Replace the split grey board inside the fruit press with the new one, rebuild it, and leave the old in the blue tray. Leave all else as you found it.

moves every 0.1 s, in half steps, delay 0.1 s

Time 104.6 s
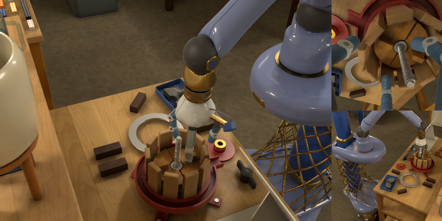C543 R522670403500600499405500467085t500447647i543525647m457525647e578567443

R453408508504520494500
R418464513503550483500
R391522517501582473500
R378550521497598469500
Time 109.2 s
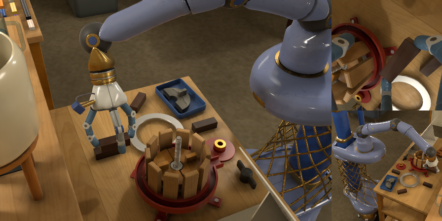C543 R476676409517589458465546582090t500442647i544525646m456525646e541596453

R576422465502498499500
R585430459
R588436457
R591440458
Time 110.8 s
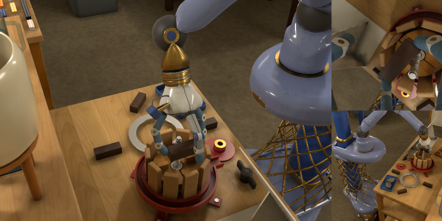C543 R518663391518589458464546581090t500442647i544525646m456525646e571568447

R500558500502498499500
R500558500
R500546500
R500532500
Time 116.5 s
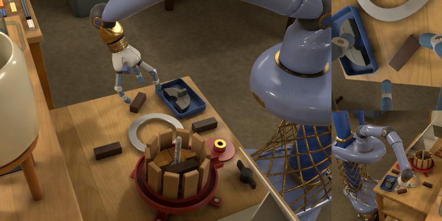C543 R487697481543589484417545532100t500442647i550529646m450529646e530601477

R499542498
R500528500
R500514500
hold
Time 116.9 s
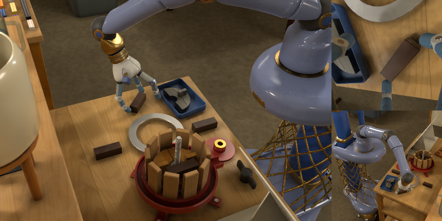C543 R487706480543589484417545532100t500442647i550529646m450529646e528607478

hold
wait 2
Ri493496500m507496500
hold
hold
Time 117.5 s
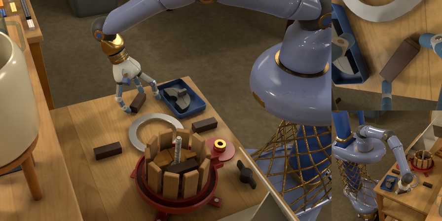C543 R487706480542589484417545532100t500442647i550529646m450529646e528607477

hold
Ri498499501m503499501
Ri496498501m504499501
Ri495498501m505498501
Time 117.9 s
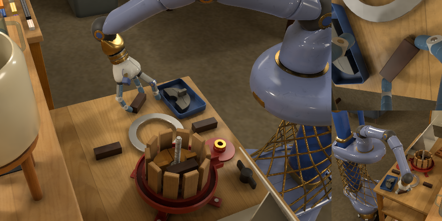C543 R487706480542589484417545532092t500442647i545526646m455526646e528607477

Ri494498500m505498500
Ri494498499m506498499
Ri494499499m506499499
hold
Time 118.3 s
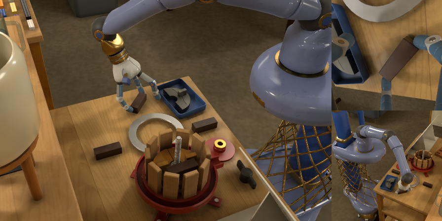C543 R487706480542589484417545532090t500442647i544525647m456525647e528607477

hold
R500472500
R501440497500498500500
R505412487500494500500
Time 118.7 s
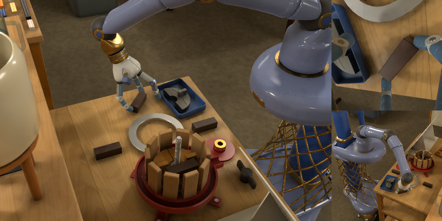C543 R487703480542589484417545532090t500442647i544525647m456525647e529606477

R508400470500484500500
R517416437499454498500
R526440409501422497500
R529450396501402497500
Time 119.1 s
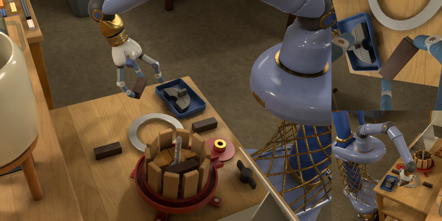C543 R489684473544589491412545516090t500442647i544525647m456525647e535594472

R530454398501394497500e549476416
R529456401502392499500e557472419
R531456400502392499500e564466429
R533456404501394497500e568462442
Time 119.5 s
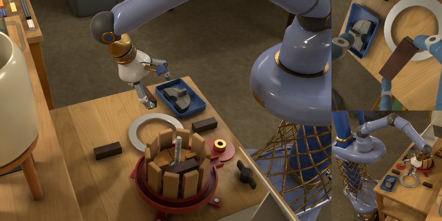C543 R496674452537589526426545450090t500442647i544525647m456525647e545587454

R533456404501392497500
R534456403502392499500
R533458405500398500500
R534460401500410500500
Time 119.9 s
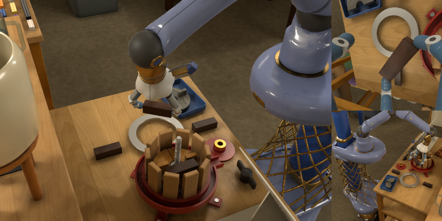C543 R503664431506589545488546412090t500442647i544525647m456525647e561577444

R533470404500428500500
R523504430500458500500
R511534466500486500500
R503530488
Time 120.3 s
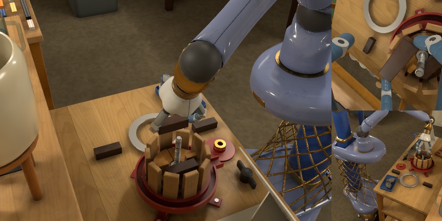C543 R509659412482589542535546418090t500442647i544525647m456525647e571573440

hold
hold
hold
R500522500
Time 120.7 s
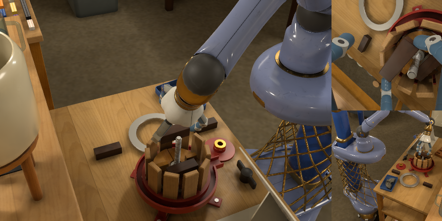C543 R509663410481589542536546419090t500442647i544525647m456525647e571575439

R502544499
R502556499
R500558500
R500546500
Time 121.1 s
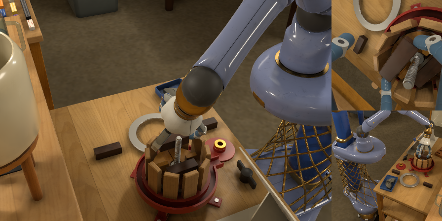C543 R509672410482589542536546419090t500442647i544525647m456525647e569578437

R501534502
R501522502
R500518500
hold
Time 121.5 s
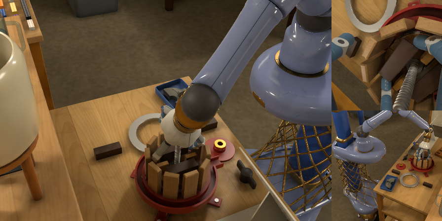C543 R509680410482589542536546419090t500442647i544525647m456525647e568581435

hold
hold
hold
Ri504503500m494504500
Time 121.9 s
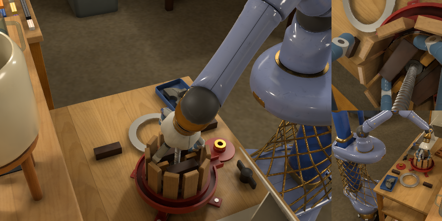C543 R509681410482589542536546418090t500442647i544525647m456525647e567582434

Ri507504500m490506500
Ri509505500m489506499
Ri504502500m496502499
Ri499499500m502499500
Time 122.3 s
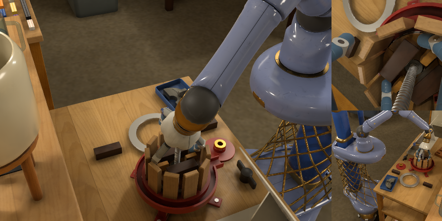C543 R509681410482589542536546418099t500442647i549528647m449529647e567582434

Ri497498500m504498500
Ri497498500m504498501
Ri498499500
Ri499500500
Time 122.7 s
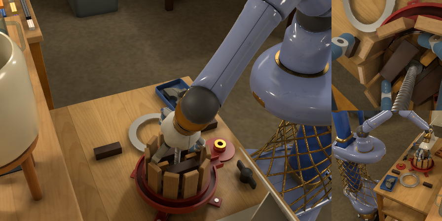C543 R509681410482589542536546418099t500442647i549528647m450528646e567582434

Rm501500500
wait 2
R500490500
R500478500
R501460502
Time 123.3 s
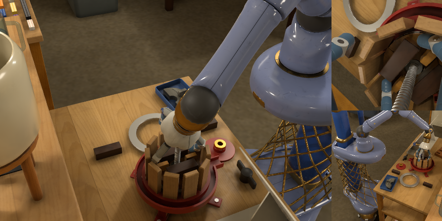C543 R509680410482589542536546418097t500442647i548528647m451528647e568581435

R500446500
R500446500
R500458500
R500478500
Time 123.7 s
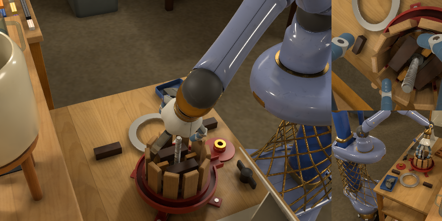C543 R509670410481589542536545418097t500442647i548528647m451528647e569577437

R500494500
hold
hold
R503476505t500503500i498499500m502499500
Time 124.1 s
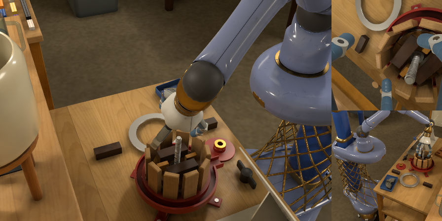C543 R509667410482589542536546418097t500442647i548528647m451528647e570576438

R507454515499500498500t500509500i493496500m507496500
R525464544494500496500t500512500i490494500m510495500
R542492573486500493500t500510500i490494500m510494500
R553518590480500490500t500510500i490494500m510494500
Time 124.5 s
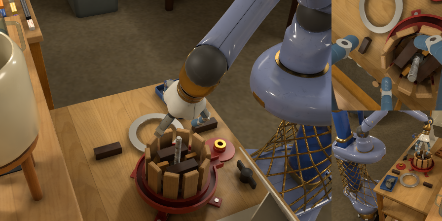C543 R512661415483590540536543418083t500450647i543524647m457525647e573570444

R557536595477500489500t500511500i490494500m511494500
R556544593474502488500t500510500i495498500m505498500
R553544592474502486500t500505500i495498500m505497500
R553550590474500486500i496498499m504498499
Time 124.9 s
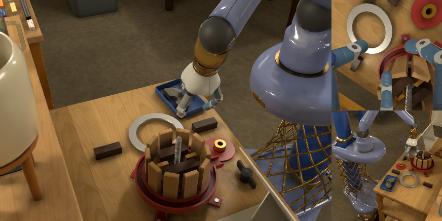C543 R524668435490597523539525411057t500463647i532518647m468518647e579557461

R551558587474500488500t500507498i489493497m511493497
R541572569478500490500t500503499i496498499m504498499e479502525
R529584548483500492500t500500501i502501501m498501501e452520507
R517576527491500495500t500497501
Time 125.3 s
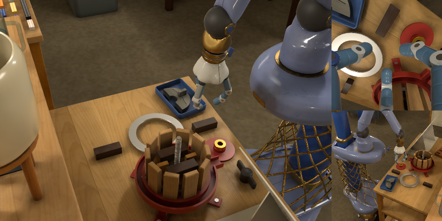C543 R534679451497600506540507409044t500468646i525514645m475514645e578554472

R508556512
R504530505
hold
hold
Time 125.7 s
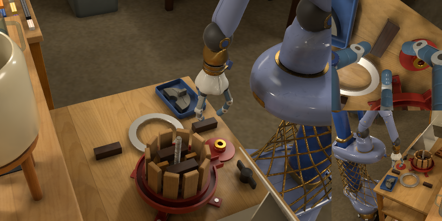C543 R537695456500600500540500409051t500466647i529517647m471517647e569559470

hold
hold
hold
R502518499
R504538498499502498500
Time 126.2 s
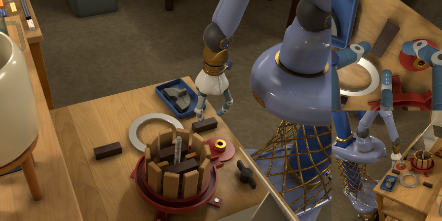C543 R537695456500600500540500409051t500466647i529517647m471517647e569559470

R504550498
R504554500498500501500
R503542501
R501526502
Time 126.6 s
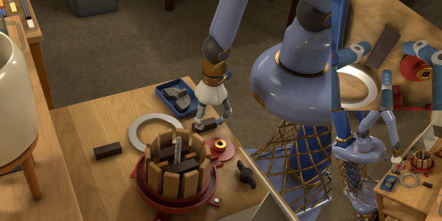C543 R538705456501600500540500408051t500466647i529517647m471517647e560565467

R500512500
hold
hold
hold
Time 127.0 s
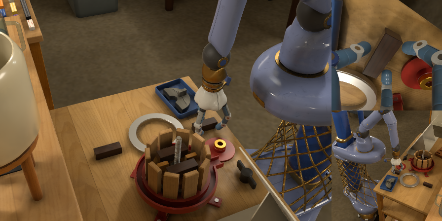C543 R538709456500600500540500408051t500466647i529517647m471517647e557568466

Rt500507500i494496500m506496500
hold
Rt500506500i494496500m506496500
Ri495497500m505497500
Ri496498500
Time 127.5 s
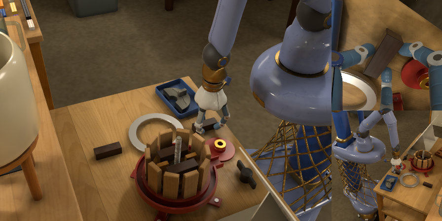C543 R538709456500600500540500408039t500472647i524513647m476513647e557568466

Rt500502500i494497499m505498499
Rt500503499i493496498m506497498
Rt500504499i493496498m506496498
Rt500505499i495496498
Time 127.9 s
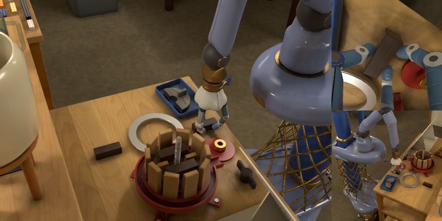C543 R538709456500600500540500408032t500472647i518512647m481512647e557568466

Rt500506498i499496498m501496499
Rt500507498i503497499m498497500
hold
R500496500
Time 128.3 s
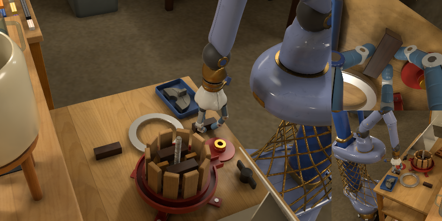C543 R538709456500600500540500408029t500473647i516511646m483511646e557568466

R500472500
R500442500
R497412495500498500500
R491392484502490499500
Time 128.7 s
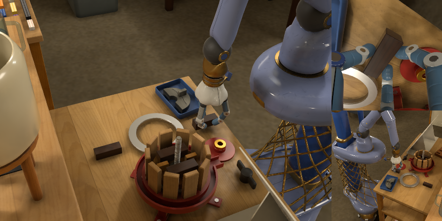C543 R538702456500600499540499408030t500473647i518511646m482511646e562563468

R477396460502468499500
R463408433500446500500
R453422416499430498500
R451430408499418498500e492506484
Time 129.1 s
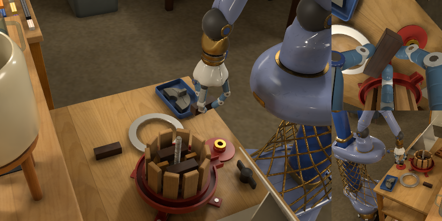C543 R533680447500600500560500420030t500473647i518511646m482511646e577554474

R449434404500414500500
R449436404500414500500
R449434403500414500500
R449434403498416501500
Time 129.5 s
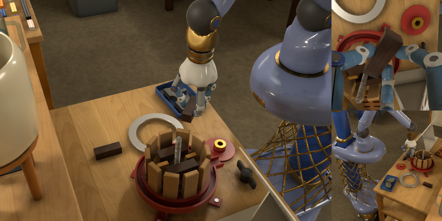C543 R523665427500600500596500471030t500473647i518511646m482511646e573556470

R449438404498422501500
R451450408498430501500
R460504424497454499500
R472560445497478499500
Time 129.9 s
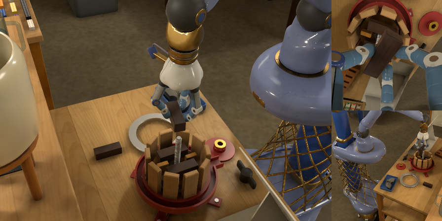C543 R512651406500600500595500530030t500473647i518511646m482511646e564564463

R485576472498492501500
R496562491
R500536500
hold
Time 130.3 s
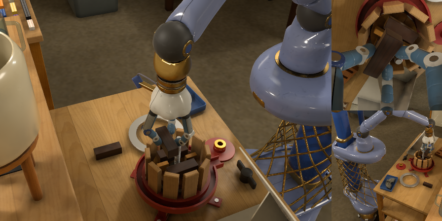C543 R508664399501600500592499540030t500473647i518511646m482511646e556573457

hold
hold
R503524501501500502500
R503546503
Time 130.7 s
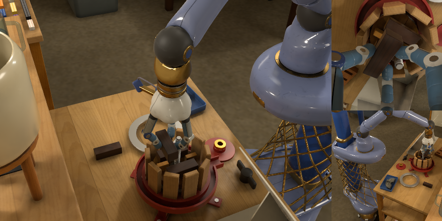C543 R508666399501600500592500540030t500473647i518511646m482511646e556573457

R503546503
R503536501
R500528500
R500520500
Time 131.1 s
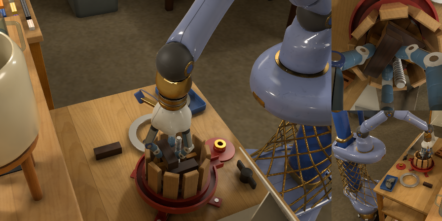C543 R509675399500600500592500540030t500473647i518511646m482511646e554576455

hold
hold
hold
Rt500500499i501500501m498500500
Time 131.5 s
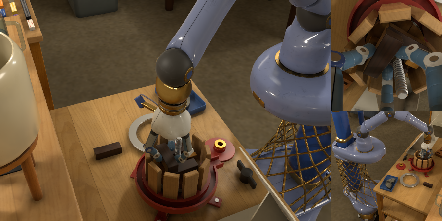C543 R509678399500600500592500540030t500473647i518511646m482511646e554577455

Rt500500499m499500500
Rt500499500i501500500
Ri501500499m499500500
Rt500499500i502501499m498501500
Rt500498500
Rt500495500i506503500m494503500
Rt500494500i508504501m491504500
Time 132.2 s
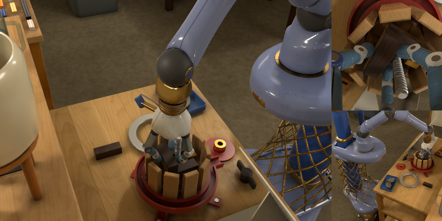C543 R509678399500600500592500540035t500471647i520513645m480513646e554577455

Rt500497500
R500496500i505502501
R500474500
R498444501
